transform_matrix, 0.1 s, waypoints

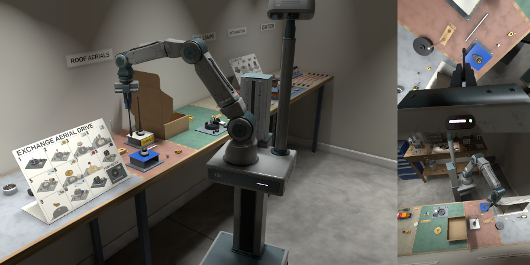R 110 -562 1131, 0 -1 -100, -49 87 -1, 6. Base. Camera 1414 423 1637, -84 -39 -38, -42 91 -2
matrix: -0.870 -0.492 0.004 0.110 -0.492 0.870 -0.011 -0.562 0.002 -0.012 -1.000 1.131; gripper: 0.006
base: 0.000 0.000 0.000

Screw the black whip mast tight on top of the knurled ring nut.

matrix: -0.659 -0.752 -0.002 0.122 -0.752 0.659 -0.008 -0.525 0.007 -0.003 -1.000 1.145; gripper: 0.000
base: 0.000 0.000 0.001
